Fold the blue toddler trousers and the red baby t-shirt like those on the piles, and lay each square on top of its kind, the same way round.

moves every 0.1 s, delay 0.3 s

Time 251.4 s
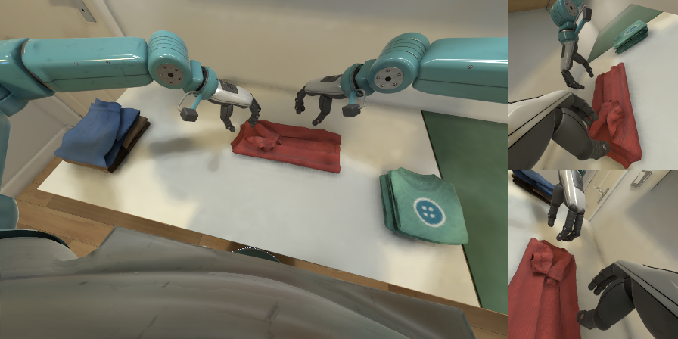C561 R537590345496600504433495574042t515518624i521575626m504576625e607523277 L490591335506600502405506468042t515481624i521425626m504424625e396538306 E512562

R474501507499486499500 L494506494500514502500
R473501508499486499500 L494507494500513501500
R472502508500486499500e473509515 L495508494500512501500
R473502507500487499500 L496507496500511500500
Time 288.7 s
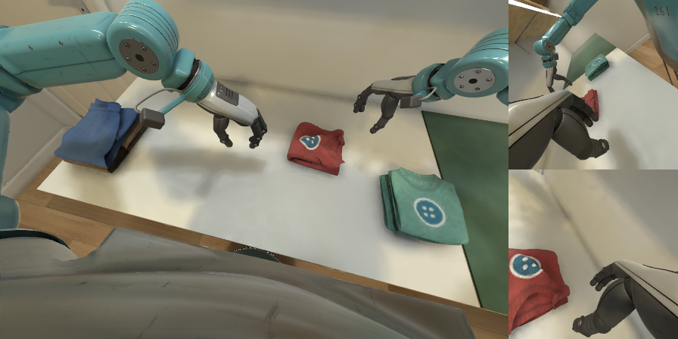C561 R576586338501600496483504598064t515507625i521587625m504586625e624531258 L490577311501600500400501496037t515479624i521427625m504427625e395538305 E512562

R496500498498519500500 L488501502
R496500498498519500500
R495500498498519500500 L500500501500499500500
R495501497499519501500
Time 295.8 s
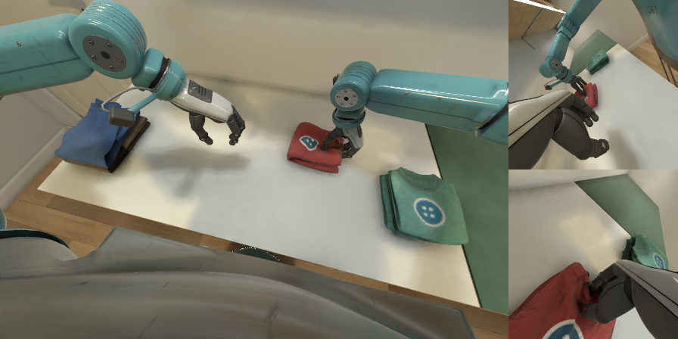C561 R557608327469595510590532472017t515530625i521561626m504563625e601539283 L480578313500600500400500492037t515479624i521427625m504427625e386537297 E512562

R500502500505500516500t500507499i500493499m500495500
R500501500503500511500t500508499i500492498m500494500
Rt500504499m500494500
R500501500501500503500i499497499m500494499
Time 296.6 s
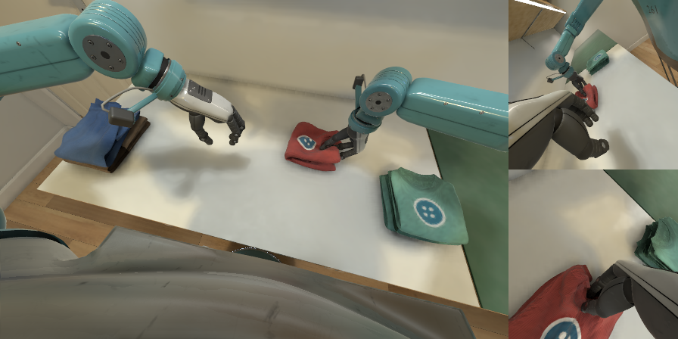C561 R556608327445581517578558475002t515534626i522552626m504552626e611543274 L480578312500600500400500492037t515479624i521427625m504427625e386537297 E512562

Rt505539482i496476488m501489494
Rt505538481i497476488
Rt505539481i497476487m502489494
hold
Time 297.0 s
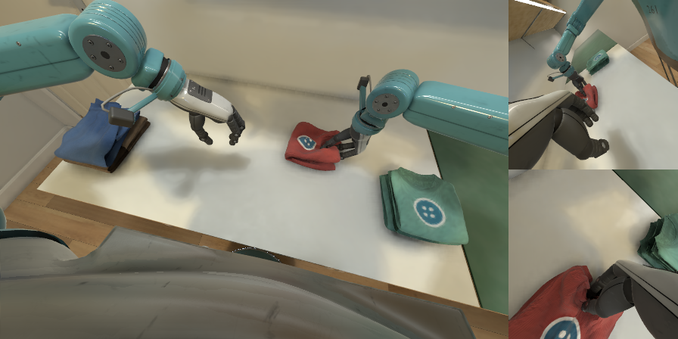C561 R556608328441579519575562476000t515536626i522551626m504551625e613543272 L480578313500600500400500492037t515479624i521427625m504427625e386537297 E512562

Ri497475487
hold
R500499500
R499497500
R499495500
R498493501
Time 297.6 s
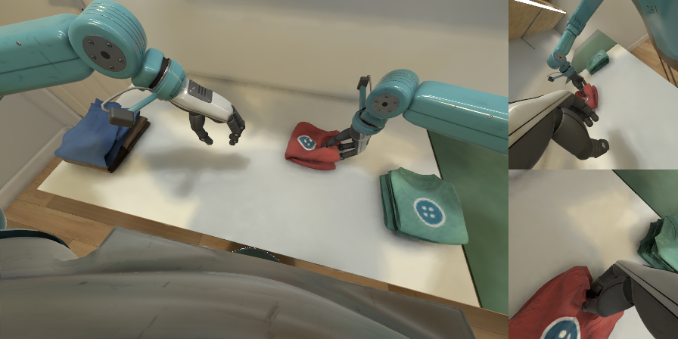C561 R556608328441579519575562476000t514537625i521551626m503550625e613543272 L480578313500600500400500492037t515479624i521427625m504427625e386537297 E512562

R498491501
R498490501
R498490501
R497489501
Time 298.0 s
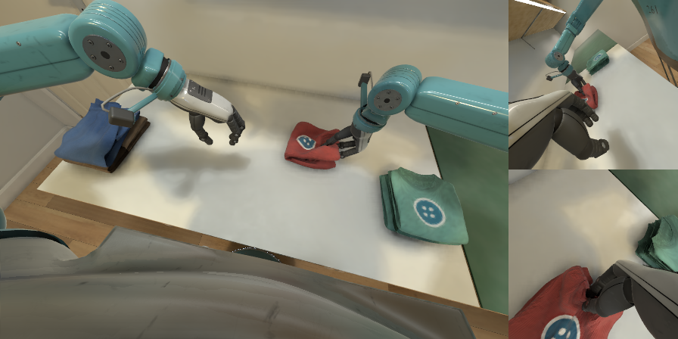C561 R555606328441579519575562476000t514537625i522551626m503550625e613543272 L480578312500600500400500492037t515479624i521427625m504427625e386537297 E512562

R497489501e498492503
R498491501
R499492501
R499493501
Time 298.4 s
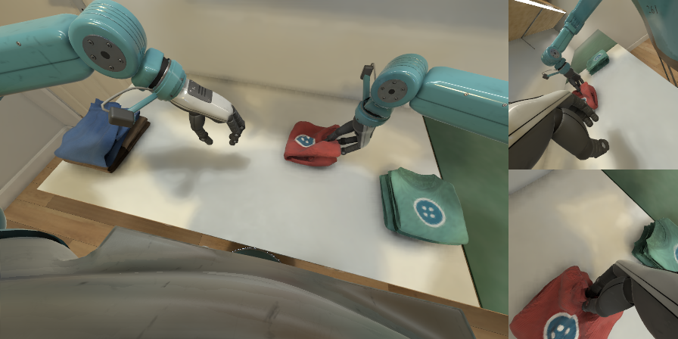C561 R554601328441579519575562476000t514537625i522551626m503550625e612541273 L480578312500600500400500492037t515479624i521427625m504427625e386537297 E512562

R499495500
R499498500
hold
hold
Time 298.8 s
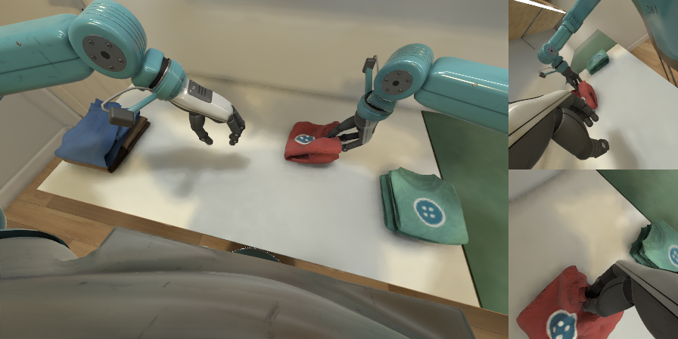C561 R554598328441579519575562476000t514537625i522551626m503550625e612538274 L480578313500600500400500492037t515479624i521427625m504427625e386537297 E512562

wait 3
R498492499500499500500
R497484498500497500500
R496480496500496500500
R497481495500496500500
R497481495500496500500
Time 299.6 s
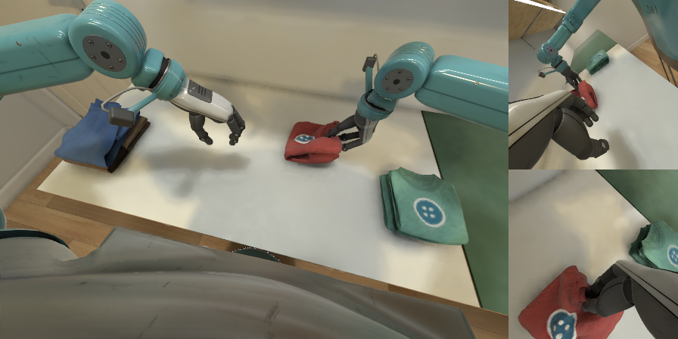C561 R553597328441579518575562477000t514537625i522551626m503550625e612538274 L480578312500600500400500492037t515479624i521427625m504427625e386537297 E512562

R498482495500496500500
R498484494499495500500
R498485494499495500500
R498486492500494500500
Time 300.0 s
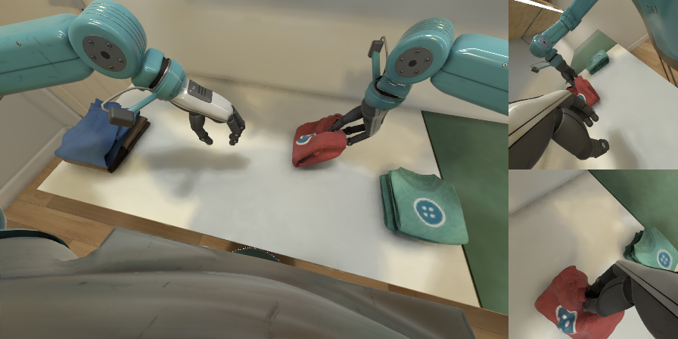C561 R552589326440579515576562481000t515537625i522551626m503550625e612534273 L480578313500600500400500492037t515479624i521427625m504427625e386537297 E512562

R500487490500493500500
R501487488500492500500
R501487487500491500500
R501487485500490500500e506490492
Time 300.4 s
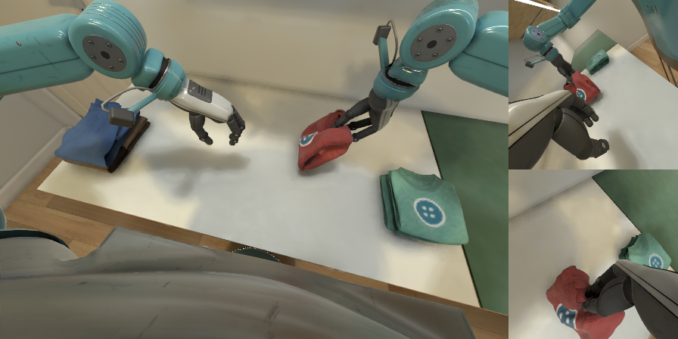C561 R551582323440579510578561487000t515537625i522551626m503550625e613531273 L480578312500600500400500492037t515479624i521427625m504427625e386537297 E512562

R502487484500489501500
R504488483500488501500
R504489482499488500500
R505489482499487500500
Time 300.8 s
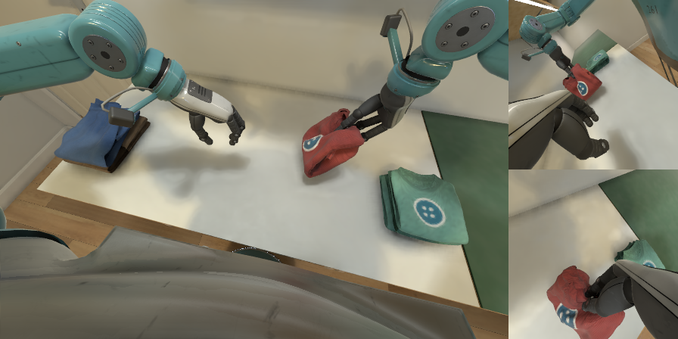C561 R551577317439579503579561497000t515537625i522551626m503550625e615529270 L480578312500600500400500492037t515479624i521427625m504427625e386537297 E512562

R505489483500487500500
R507490484500487500500
R508491485500487500500
R509491485500487500500
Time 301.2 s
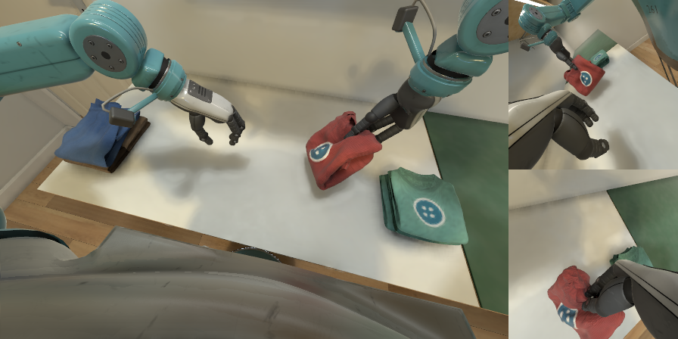C561 R553572310439579491578562511000t515537625i522551626m503550625e619527265 L480578313500600500400500492037t515479624i521427625m504427625e386537297 E512562

R510490485500487500500
R512491485499487500500
R513491485499487500500
R515492485500487500500
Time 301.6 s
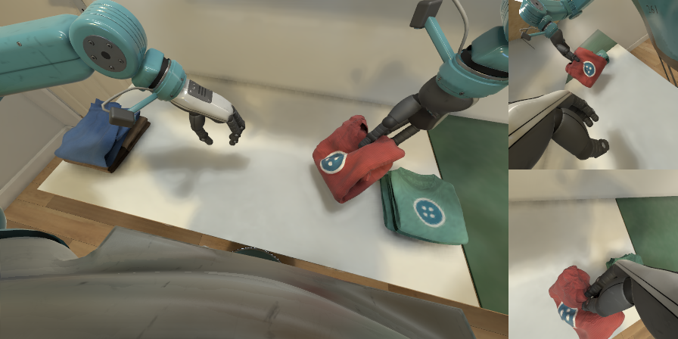C561 R557568302442579480575561526000t515537625i522551626m503550625e622526260 L480578313500600500400500492037t515479624i521427625m504427625e386537297 E512562

R515493485500487500500
R516494486500487500500
R517495487499487500500
R516497487499487500500
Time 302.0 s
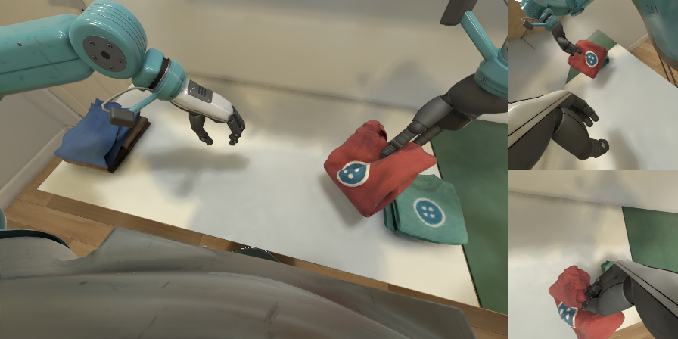C561 R562564296447579469569561539000t515537625i522551626m503550625e625525254 L480578313500600500400500492037t515479624i521427625m504427625e386537297 E512562

R516498487500487500500
R516499488500487500500
R516500489500488500500
R515500489500488500500
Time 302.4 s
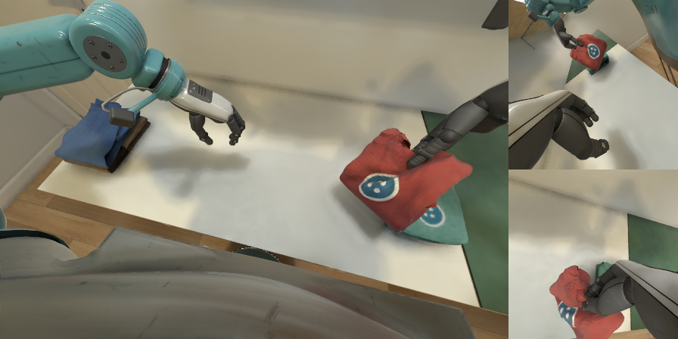C561 R569562290452579461561562550000t515537625i522552626m503550625e629526247 L480578313500600500400500492037t515479624i521427625m504427625e386537297 E512562

R515500489500489500500
R515500489499489500500
R516500490499489500500
R515500491500490500500
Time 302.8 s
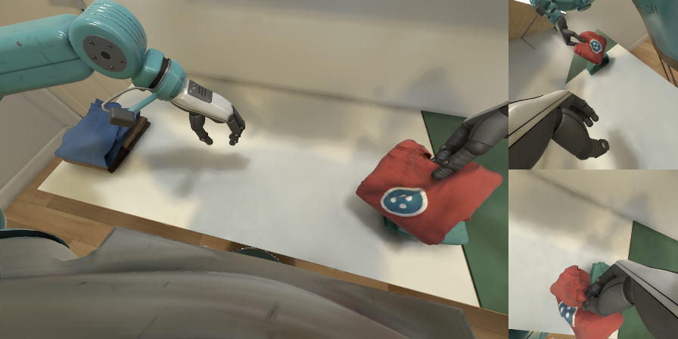C561 R577562284462579452550561561000t515538625i522552626m503549625e631528240 L480578313500600500400500492037t515479624i521427625m504427625e386537297 E512562

R515500491500490500500
R515500492500491500500
R514500492500491500500
R514500492500492500500
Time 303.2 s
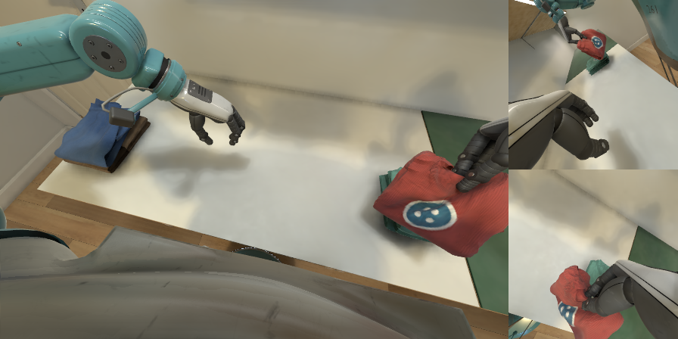C561 R584562280469579446539562568000t515538625i522552626m503549625e632529234 L480578313500600500400500492037t515479624i521427625m504427625e386537297 E512562

R514500493500492500500
R514499494500492500500
R514499494500493500500
R514500494500493500500
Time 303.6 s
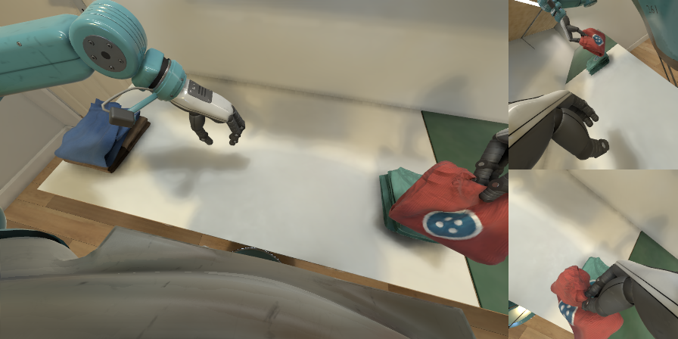C561 R589562277476579443531562572000t515538625i522552626m503549625e633530228 L480578313500600500400500492037t515479624i521427625m504427625e386537297 E512562

R515501494500493500500
R515502494500493500500
R515502494500494500500
R510501497
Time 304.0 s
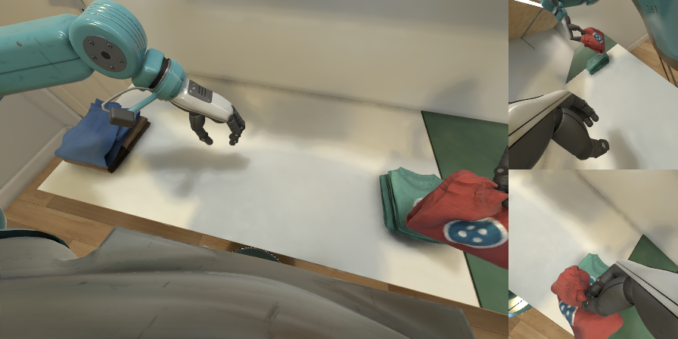C561 R596562274483579441522562576000t516538625i522552626m503549625e634530223 L480578313500600500400500492037t515479624i521427625m504427625e386537297 E512562

hold
R500500500
hold
hold
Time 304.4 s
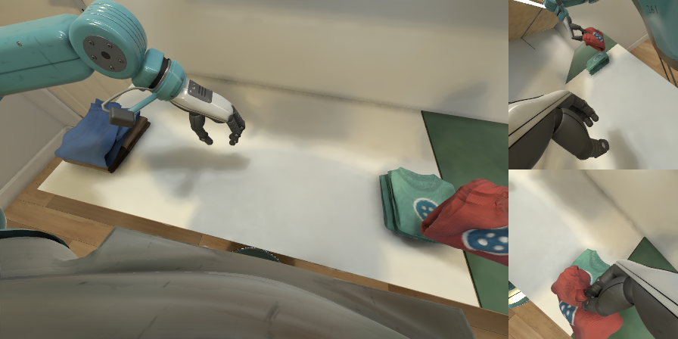C561 R602562271487579440516561577000t516538625i522552626m503549625e634531219 L480578313500600500400500492037t515479624i521427625m504427625e386537297 E512562

hold
hold
hold
hold
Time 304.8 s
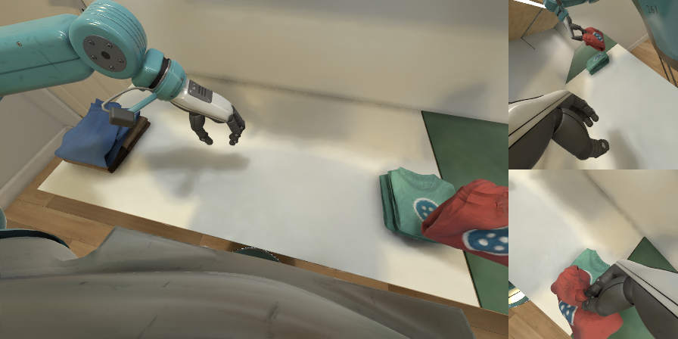C561 R602562271487579440516562577000t516538625i522552626m503549625e634531219 L480578313500600500400500492037t515479624i521427625m504427625e386537297 E512562

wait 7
E496499
E477493
E446484
E412475
E389468
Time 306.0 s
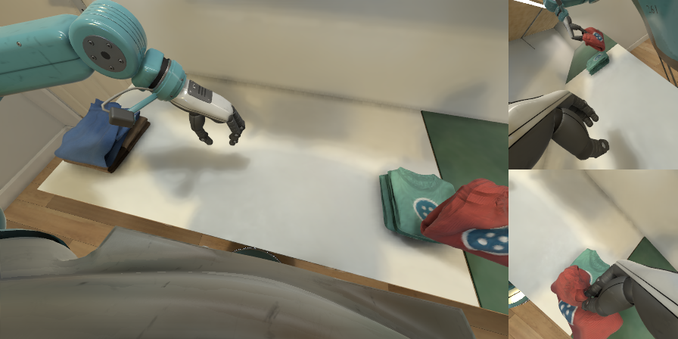C561 R602562271488579440516561577000t516538625i522552626m503549625e634531219 L480578313500600500400500492037t515479624i521427625m504427625e386537297 E512562

E381466
E391469
E418477
hold
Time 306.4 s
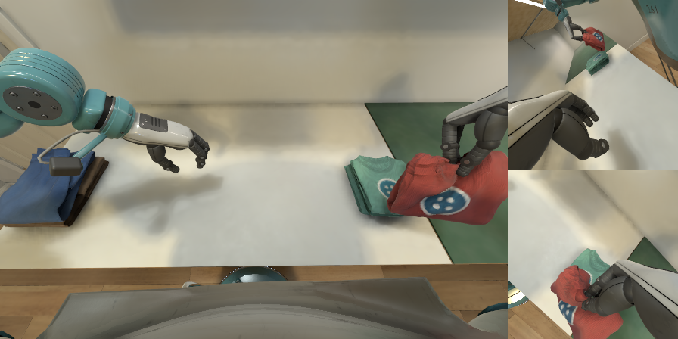C556 R586564300507579439491562578000t516538625i522552626m503549625e632532260 L457579301500600500408500462037t515479624i521427625m504427625e373538258 E494557

hold
hold
hold
hold
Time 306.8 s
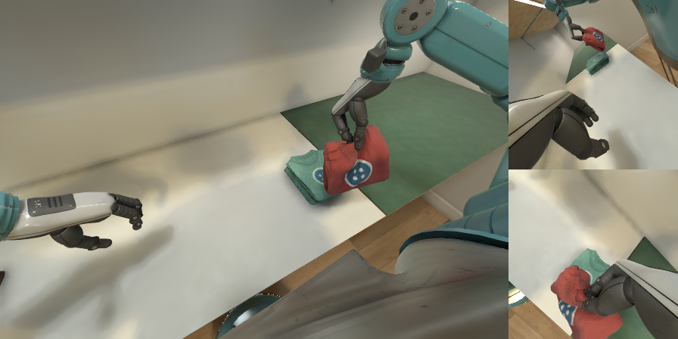C550 R554566326530579446462561569000t516538625i522552626m503549625e613534307 L435581278500600500430500429037t515479624i521427625m504427625e374540205 E471550

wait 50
R499503501
R499505503
R498507504
R498507504
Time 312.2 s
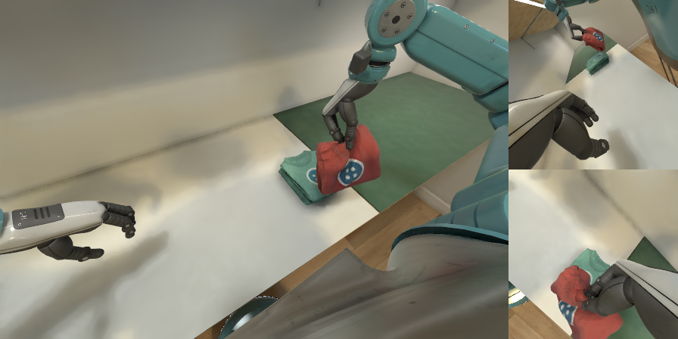C549 R552566327531579447460561568000t516538625i522552626m503549625e611534310 L434581276500600500431500427037t515479624i521427625m504427625e374540202 E470550

R498508503
R498509504
R498510505
R497511505
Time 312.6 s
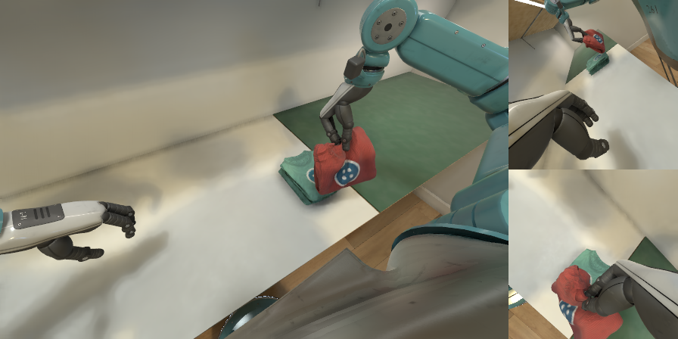C549 R551568329531579447460562568000t516538625i522552626m503549625e610535310 L434581276500600500431500427037t515479624i521427625m504427625e374540202 E470550

R497511506
R497511506
R496511506
R496511507
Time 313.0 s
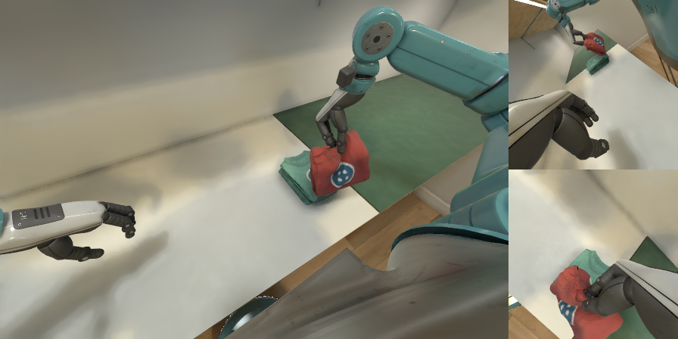C549 R550573331531579447460562568000t516538625i522552626m503549625e610535311 L434581276500600500431500427037t515479624i521427625m504427625e374540202 E470550

R496510507
R496510507
R496509507
R496507507
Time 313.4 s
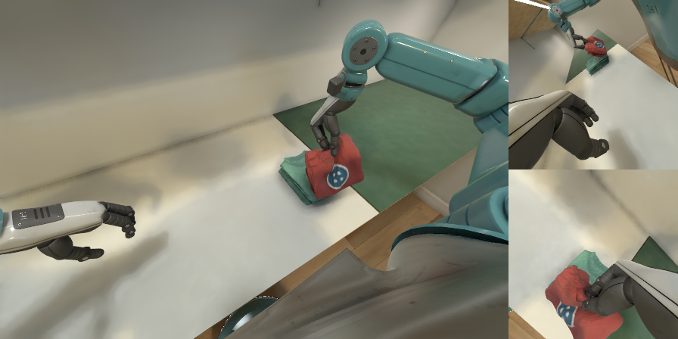C549 R549577333531579447460562568000t516538625i522552626m503549625e608536312 L434581276500600500431500427037t515479624i521427625m504427625e374540202 E470550

R496506506
R497505506
R497505505
R497504505
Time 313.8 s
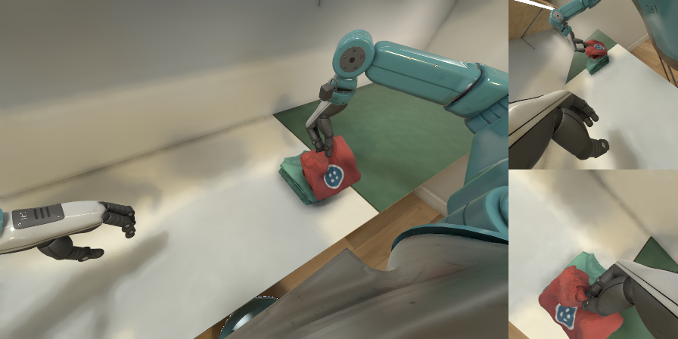C549 R547581336531579447460562568000t516538625i522552626m503549625e607537314 L434581276500600500431500427037t515479624i521427625m504427625e374540202 E470550

R498503503
hold
hold
hold
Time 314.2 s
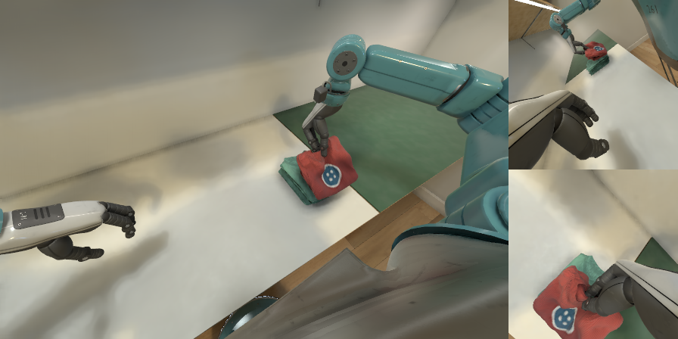C549 R546583339531579447460562568000t516538625i522552626m503549625e605538315 L434581276500600500431500427037t515479624i521427625m504427625e374540202 E470550

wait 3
R498500503500499500500e497496503
R496501505
R495502506500499500500
R495503506500499500500
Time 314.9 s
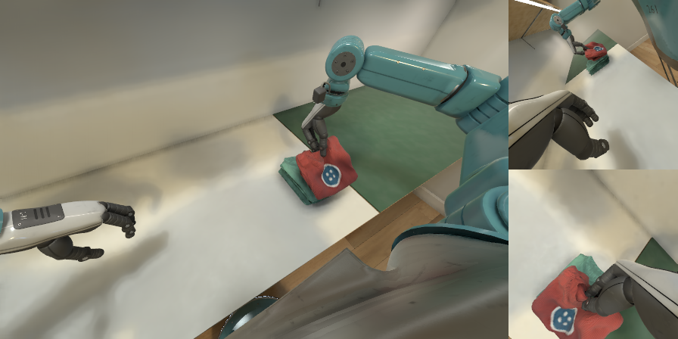C549 R546583339531579447460562568000t516538625i522552626m503549625e605538316 L434581276500600500431500427037t515479624i521427625m504427625e374540202 E470550

R495503506
R496505506 L500500500
R496507506
R496509506
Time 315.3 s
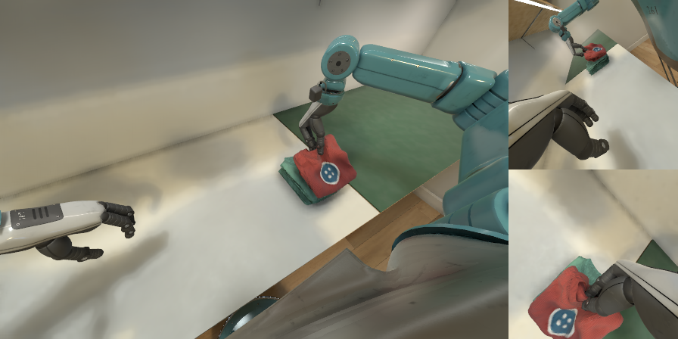C549 R544584341532579447459562567000t516538625i522552626m503549625e603537317 L434581276500600500431500427037t515479624i521427625m504427625e374540202 E470550

R496511505
R497513504
R498513504
R498512503
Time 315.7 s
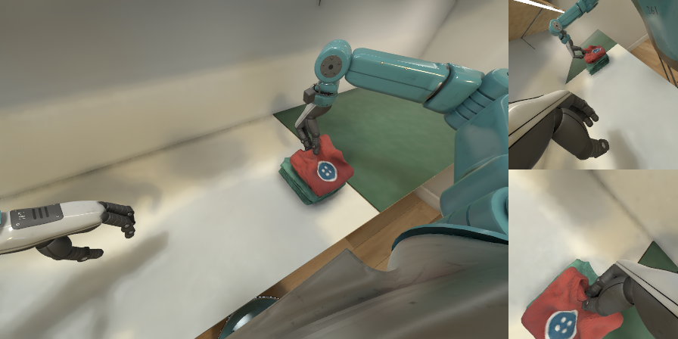C549 R542586344532579447459562567000t516538625i522552626m503549625e601537319 L434581276500600500431500427037t515479624i521427625m504427625e374540202 E470550

R498511502
R499510502
R500509502
R500508502
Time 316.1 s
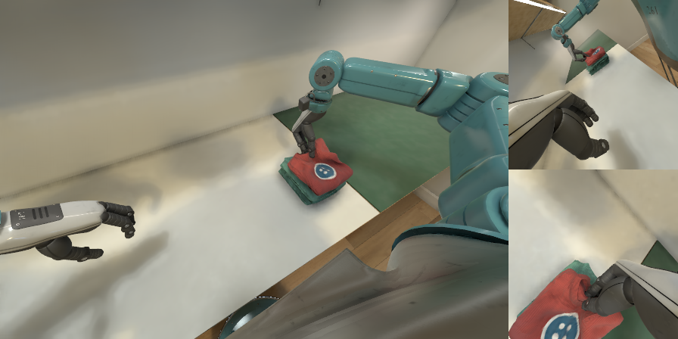C549 R541592345532579447459562567000t516538625i522552626m503549625e600539320 L434581276500600500431500427037t515479624i521427625m504427625e374540202 E470550

R499508501
R499507500
R500504500
hold
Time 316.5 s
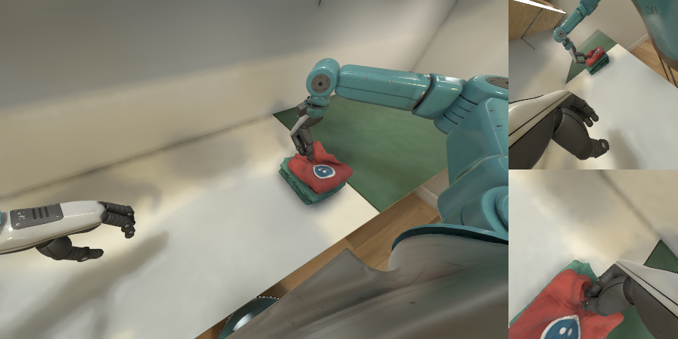C549 R541596346532579447459562567000t516538625i522552626m503549625e599540320 L434581276500600500431500427037t515479624i521427625m504427625e374540202 E470550

hold
hold
hold
hold
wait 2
